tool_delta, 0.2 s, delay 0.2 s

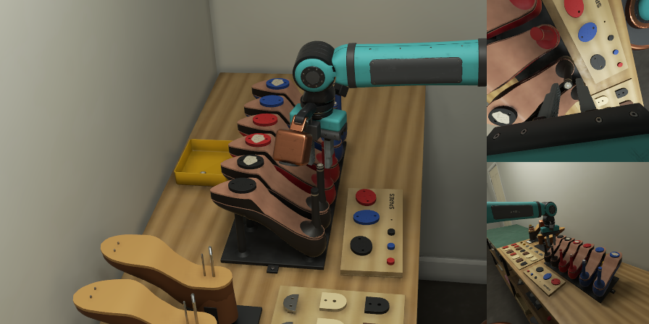R 83 967 1454, 0 100 0, 89 0 -45, 29. Base. Camera 1174, -5 55 83, 100 8 0

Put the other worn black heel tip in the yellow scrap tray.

R500500508500500500500 B500500500
